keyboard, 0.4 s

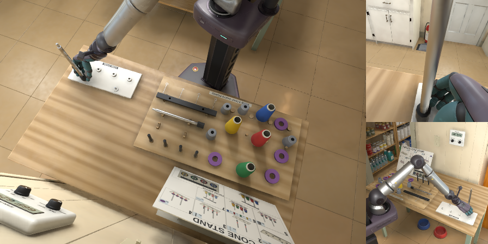R -433 828 516, -24 87 -43, -86 1 50, 38, tips 15 20 124, 21 73 126, 4 73 125, -12 74 121, -28 75 109. Base. Camera 871, 2 94 34, 100 -2 0

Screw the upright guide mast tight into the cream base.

> a1 s1 q17
